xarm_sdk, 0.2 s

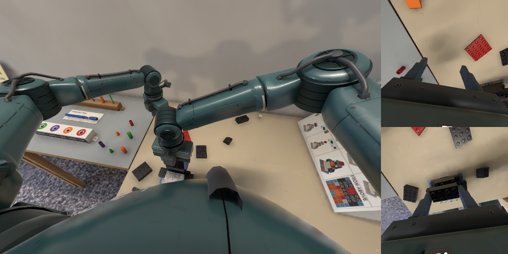R 313 100 106, 1 0 -100, -6 -100 0, 63. L 522 228 89, -1 0 -100, -57 -82 1, 81. Base. Head 10 50. Camera 105 13 560, 63 11 -76, 17 -99 0
right.set_servo_cartesian([313.4, 100.4, 106.0, 179.9, -0.7, -3.4])
right.set_gripper_position(484)
left.set_servo_cartesian([522.4, 227.9, 89.4, 179.6, 0.4, -34.8])
left.set_gripper_position(625)
base.move(0.0, 0.0, 0.0)
head.move(9.9, 49.9)

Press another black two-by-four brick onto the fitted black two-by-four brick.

right.set_servo_cartesian([313.9, 99.9, 105.0, 180.0, -0.6, -3.4])
right.set_gripper_position(411)
left.set_servo_cartesian([522.4, 228.0, 89.4, 179.6, 0.4, -34.8])
base.move(-0.1, 0.0, 0.0)
